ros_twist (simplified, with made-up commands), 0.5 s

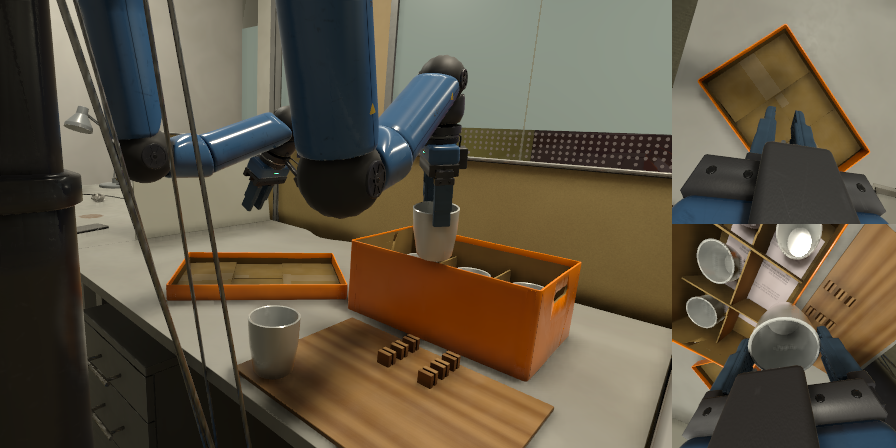R 474 -155 256, 14 2 -99, -74 -66 -12, 81. L 419 308 206, -5 50 -86, 99 11 0, 22. Base. Camera -203 -524 387, 73 65 -21, 68 -74 5

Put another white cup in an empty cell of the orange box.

right_twist: {linear: {x: 0.132, y: 0.009, z: -0.006}, angular: {x: -0.02, y: 0.11, z: 0.11}}
right_gripper: {position: 0.071}
left_twist: {linear: {x: 0.000, y: 0.000, z: 0.000}, angular: {x: 0.00, y: 0.00, z: 0.00}}
left_gripper: {position: 0.022}
cmd_vel: {linear: {x: 0.000, y: 0.000}, angular: {z: 0.000}}
